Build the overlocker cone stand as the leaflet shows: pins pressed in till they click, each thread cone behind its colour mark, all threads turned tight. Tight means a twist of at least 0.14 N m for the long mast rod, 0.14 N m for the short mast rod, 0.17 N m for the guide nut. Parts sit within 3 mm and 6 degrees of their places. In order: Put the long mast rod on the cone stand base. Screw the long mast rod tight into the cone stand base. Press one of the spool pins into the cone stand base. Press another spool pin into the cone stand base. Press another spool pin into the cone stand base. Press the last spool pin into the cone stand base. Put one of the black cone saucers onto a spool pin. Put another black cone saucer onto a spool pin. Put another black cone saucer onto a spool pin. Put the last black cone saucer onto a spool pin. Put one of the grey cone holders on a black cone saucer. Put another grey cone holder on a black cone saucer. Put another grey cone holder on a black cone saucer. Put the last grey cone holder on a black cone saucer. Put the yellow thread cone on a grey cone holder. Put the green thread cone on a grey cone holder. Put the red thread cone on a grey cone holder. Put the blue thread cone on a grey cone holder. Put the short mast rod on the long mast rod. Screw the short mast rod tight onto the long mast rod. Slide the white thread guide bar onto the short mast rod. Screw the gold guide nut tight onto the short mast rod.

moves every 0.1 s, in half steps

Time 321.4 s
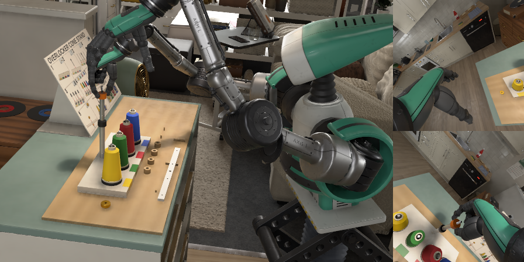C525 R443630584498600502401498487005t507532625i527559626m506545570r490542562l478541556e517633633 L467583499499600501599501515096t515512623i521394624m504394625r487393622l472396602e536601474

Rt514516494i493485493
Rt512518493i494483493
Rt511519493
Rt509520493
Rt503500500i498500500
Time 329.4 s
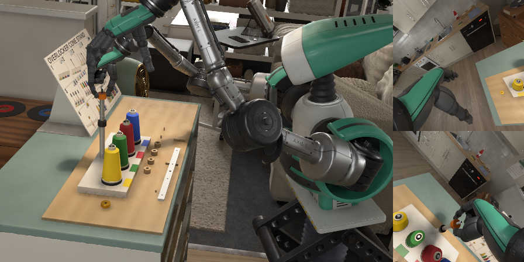C525 R442631584498600502401498487008t511530625i522562626m506545570r490542562l478541556e517633633 L467583499499600501599501515096t515512623i521394624m504394625r487393622l472396602e536601474

Rt511520493
hold
R503500500t502500499i498501500
Rt501497499i499504500
Rt501496500i500504500
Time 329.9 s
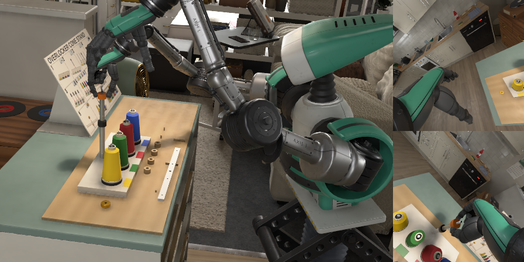C525 R443631584498600502401498487012t519528624i515565626m506545570r490542562l478541556e517633633 L467583499499600501599501515096t515512623i521394624m504394625r487393622l472396602e536601474

Rt496497500i503503500
Rt489499500i510500500
Rt484504500i515496500
Rt485507500i514493500
Rt493509500i506491499
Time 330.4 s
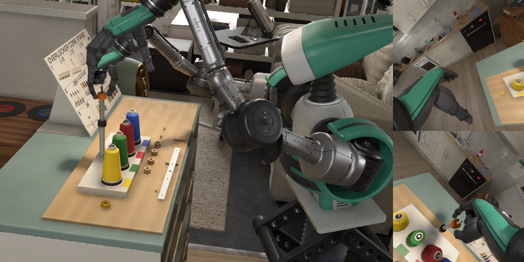C525 R443631584498600502401498487011t503528624i530564626m506545570r490542562l478541556e517633633 L468583499499600501599501515096t515512623i521394624m504394625r487393622l472396602e536601474

Rt504513499i497487497
Rt512516497i491483494
Rt515511498
Ri492487495
Rt515511497i492487494
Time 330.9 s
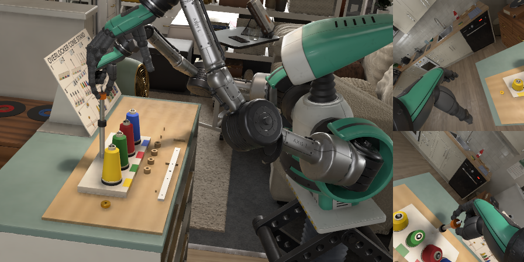C525 R443631584498600502401498487002t505534624i530557625m506545570r490542562l478541556e517633633 L467583499499600501599501515096t515512623i521394624m504394625r487393622l472396602e536601474

Ri491486494
Rt514514495i492485493
Rt514516494i493485493
Rt513518493i494483493
hold
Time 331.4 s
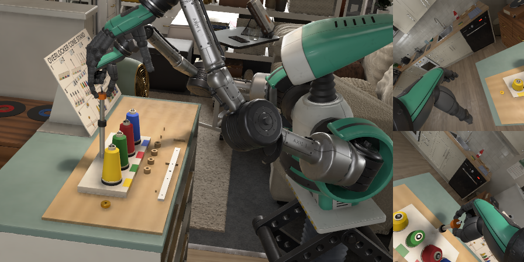C525 R443631584498600502401498487009t513529625i521562626m506545570r490542562l478541556e517633633 L467583499499600501599501515096t515512623i521394624m504394625r487393622l472396602e536601474

Rt509520493
Rt503500499i497500499
Rt502498499i498502499
Rt501496500i498504500
Rt499497500i500503500
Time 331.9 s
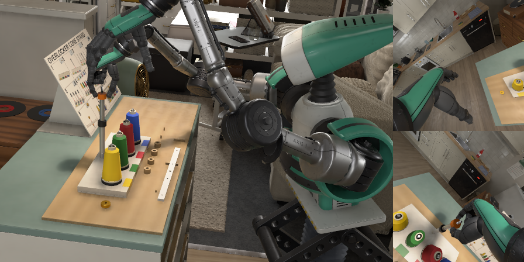C525 R443631584498600502401498487013t519527624i515566625m506545570r490542562l478541556e517633633 L467583499499600501599501515096t515512623i521394624m504394625r487393622l472396602e536601474

Rt492498500i507501500
Rt485502500i513497500
Rt483507500i515493500
Rt489509500i510492500
Rt500511499i501490498
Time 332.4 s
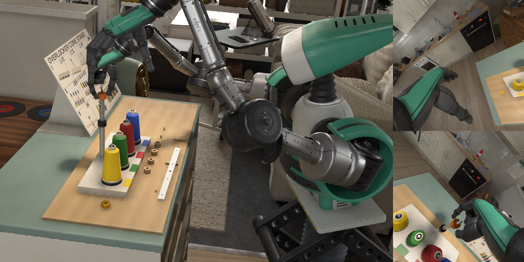C525 R443631584498600502401498487007t501530624i531561626m506545570r490542562l478541556e517633633 L467583499499600501599501515096t515512623i521394624m504394625r487393622l472396602e536601474

Rt510515498i493485496
Rt514516497i491483494
Rt515510498i492487495
hold
Rt515511497i491487494
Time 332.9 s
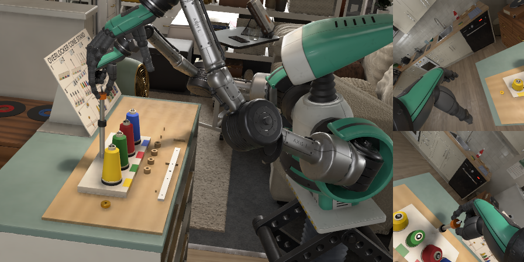C525 R443631584498600502401498487003t505533624i529558626m506545570r490542562l478541556e517633633 L467583499499600501599501515096t515512623i521394624m504394625r487393622l472396602e536601474

Rt514513496i492486493
Rt514515494
Rt513517493i494484492
Rt513518493
Ri496482493
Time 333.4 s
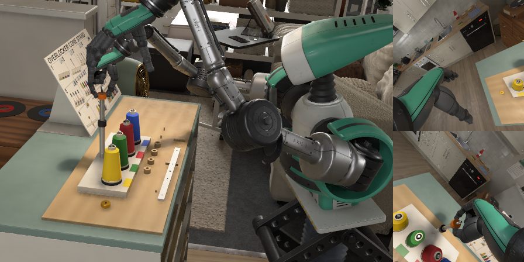C525 R443631584498600502401498487009t513529624i519563625m506545570r490542562l478541556e517633633 L467583499499600501599501515096t515512623i521394624m504394625r487393622l472396602e536601474

Rt509520493
Rt503499500i497501500
Rt501496500i499504500
Rt500495500
Rt495497500i504502500
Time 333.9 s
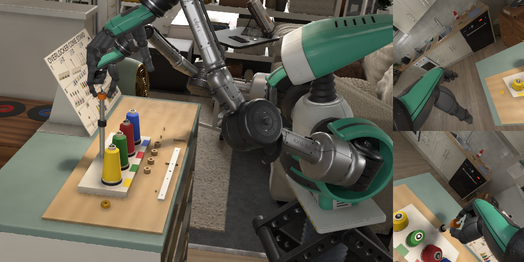C525 R443631584498600502401498487014t519526624i515567625m506545570r490542562l478541556e517633633 L467583499499600501599501515096t515512623i521394624m504394625r487393622l472396602e536601474

R500500500t487500500i511499500
Rt483505500i515495500
Rt485508500i513493500
Rt496510499i505491499
Rt507514499i496486497
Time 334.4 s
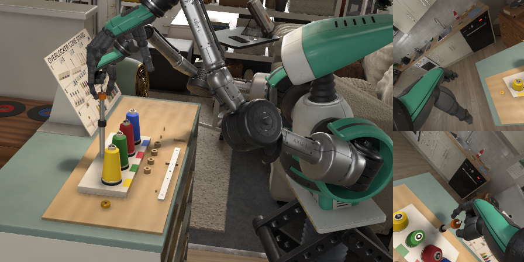C525 R443631584498600502401498487005t501532624i532560625m506545570r490542562l478541556e517633633 L467583499499600501599501515096t515512623i521394624m504394625r487393622l472396602e536601474

Rt513516497i490483494
Rt515511498
Ri493487495
Rt515511497i494487494
Rt514513496i493486494
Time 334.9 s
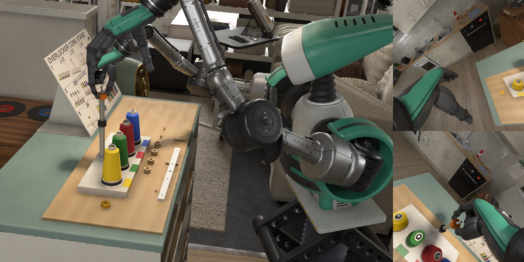C525 R443631584498600502401498487003t506533624i528558626m506545570r490542562l478541556e517633633 L467583499499600501599501515096t515512623i521394624m504394625r487393622l472396602e536601474

Rt514514495i492485493
Rt514516494i493484493
Ri494483493
Rt512519493
hold
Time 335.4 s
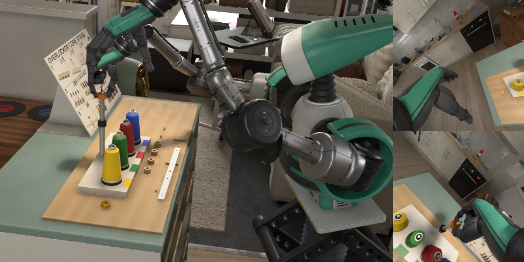C525 R442631584498600502401498487010t515529625i517563626m506545570r490542562l478541556e517633633 L467583499499600501599501515096t515512623i521394624m504394625r487393622l472396602e536601474

Rt505500499i498500499
Rt503497500i499503500
Rt502496500i499504500
Rt497497500i501503500
Rt490499500i508501500
